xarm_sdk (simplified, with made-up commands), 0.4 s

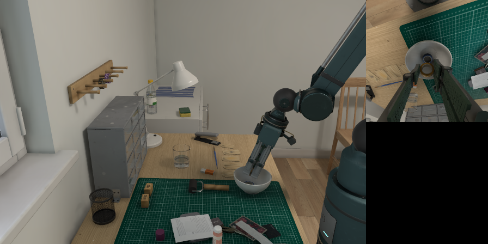R 403 -115 852, 30 -9 -95, 28 96 0, 42. Camera 598 989 1474, 7 -93 -36, -100 -7 -1
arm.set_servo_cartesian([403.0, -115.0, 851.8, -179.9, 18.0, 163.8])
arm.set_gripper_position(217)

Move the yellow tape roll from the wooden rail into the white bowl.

arm.set_servo_cartesian([405.4, -115.9, 817.5, -180.0, 5.8, 163.3])
arm.set_gripper_position(154)
